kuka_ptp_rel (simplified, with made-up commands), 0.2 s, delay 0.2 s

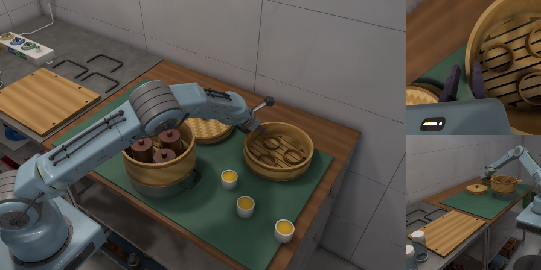R joints 40 58 31 79 -92 22 -116, 744 -299 67, 63 -27 -73, -40 -91 0, 25. Torso joints 479. Camera -89 -676 865, 59 44 -68, 58 -81 -3

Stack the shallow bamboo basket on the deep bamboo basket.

PTP_REL {A1 -0.18, A2 0.16, A3 -0.12, A4 -0.12, A5 -0.18, A6 -0.01, A7 0.26}
